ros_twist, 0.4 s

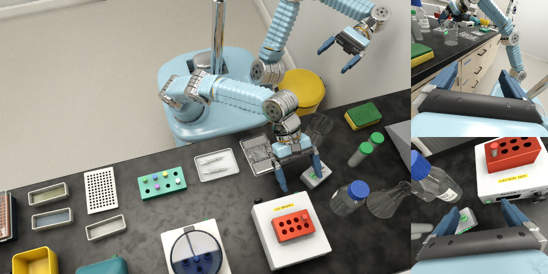R 643 36 982, 71 13 -69, 6 -99 -12, 94. L 272 312 974, 41 -89 -20, -91 -41 0, 94. Camera 907 -319 1912, -44 13 -89, 28 96 0

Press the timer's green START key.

right_twist: {linear: {x: -0.004, y: -0.001, z: 0.039}, angular: {x: 0.01, y: -0.01, z: 0.00}}
right_gripper: {position: 0.094}
left_twist: {linear: {x: 0.000, y: 0.000, z: 0.000}, angular: {x: 0.00, y: 0.00, z: 0.00}}
left_gripper: {position: 0.094}
